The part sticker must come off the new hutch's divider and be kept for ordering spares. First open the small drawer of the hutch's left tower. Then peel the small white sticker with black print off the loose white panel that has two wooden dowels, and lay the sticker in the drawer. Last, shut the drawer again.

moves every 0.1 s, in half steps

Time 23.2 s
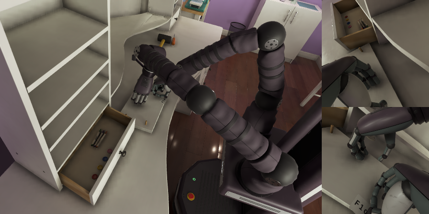C544 R529689462500600500404500528000t517532621i519550621m507535568r491534560l478533554e610570424 L499683455490591540525464590041t515485639i521432641m504426642r487430636l473428621e553612377

R516486491501508502500t498479501i497523502m499500508r500499507l500498506 Lm500495502
R519492486501512504500t499487499i498513500m499501507r500499507l500499506 Lm500496502
R521496487502514506500t500496499m499502505 Lm500497501
R521500487502514506500m500501503 Lm500497501
R521504487501514504500i500499500 Lm500498501
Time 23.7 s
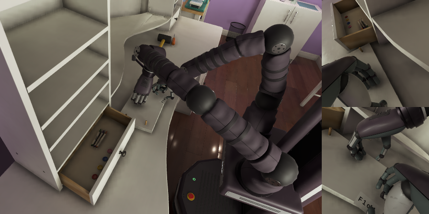C544 R532687460497600501407497536026t515513621i515572623m506535580r491532570l478531562e613569417 L498683455490591539525464590040t515485639i521432641m504428641r487430636l473428621e553612377

R516508491503512503500t500501500 Lm500498501
R513510494501508502500 Lm500499501
R507512496501504502500i500499500 Lm500499501
R503512497 Lm500500501
R502512499t500501500
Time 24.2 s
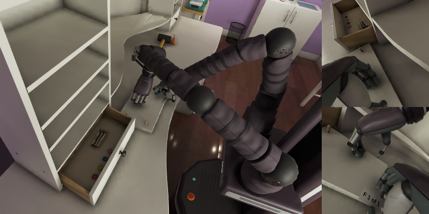C544 R534689459495600502409495542024t515514621i515570623m506535580r491532570l478532562e613570414 L498683455490591539525464590039t515485639i521432641m504429641r487430636l473428621e553612377

R502512499 Lm500500501
R503510500
R503508500
R502506499 Lm500499501
Ri499500501
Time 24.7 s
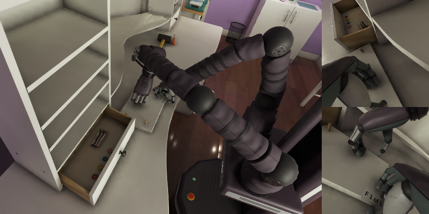C544 R534691459495600502409494542023t515514621i516569622m506535580r491532570l478532562e612570415 L498683455490591539525464590038t515485639i521432641m504431641r487430636l473428621e553612377

Lm500499501
hold
Lm499499500
hold
R504504499500500497500i500501502
R503506500498500494500i500500502 Lm500499501
Rt500505500i500496502
